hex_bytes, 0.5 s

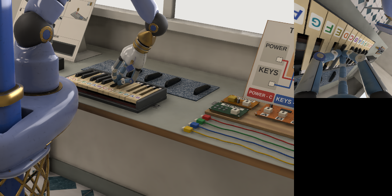R -72 544 1607, -48 84 26, -68 -54 49, 1, tips 0 -13 146, 5 2 146, -6 3 146. Base. Camera 611, 2 35 94, 100 -5 0

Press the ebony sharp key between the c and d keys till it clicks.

7FC81A7A883F7F67FADC98007078329578C08646B88B1863800800800
